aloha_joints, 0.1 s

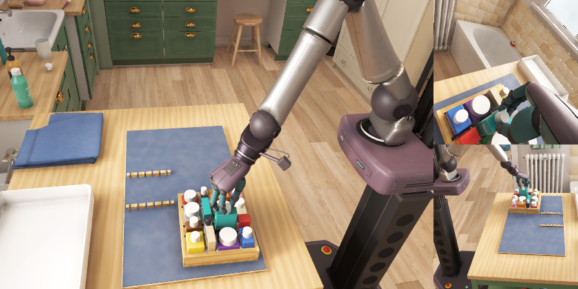R joints 8 37 19 115 -37 -6 13, 528 118 148, 0 0 -100, 88 48 0, 15, tips 16 32 124, 24 62 125, 5 62 125, -10 43 56, -22 42 50. Torso joints 811. Base. Camera 707 745 872, -17 -76 -63, -98 17 6
[0.141, 0.650, 0.324, 2.004, -0.654, -0.107, 0.233, 0.15, 0.016, 0.032, 0.124, 0.024, 0.062, 0.125, 0.005, 0.062, 0.125, -0.010, 0.043, 0.056, -0.022, 0.042, 0.050, 0.811, 0.000, 0.000, 0.000]

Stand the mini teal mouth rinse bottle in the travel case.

[0.191, 0.674, 0.365, 2.001, -0.696, -0.120, 0.213, 0.00, 0.018, 0.051, 0.118, 0.023, 0.053, 0.123, 0.006, 0.054, 0.122, -0.011, 0.042, 0.056, -0.022, 0.042, 0.050, 0.811, 0.000, 0.000, 0.000]
